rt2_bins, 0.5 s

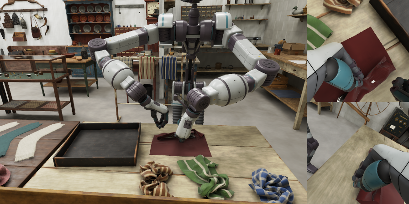R 534 -196 862, -14 -1 -99, -9 100 1, 0, tips 21 51 154, 30 64 155, 6 59 154. L 617 -91 851, -70 -21 -68, -71 16 68, 0, tips 20 -49 154, 30 -64 155, 5 -61 155. Base. Camera 1575 -107 1402, -93 -11 -36, -11 99 -2

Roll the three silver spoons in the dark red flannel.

0 128 128 128 128 128 128 255 127 117 131 129 138 130 128 134 129 128 128 128 128 128 128 255 128 128 128 128 128 128 128 128 128 128 128 128
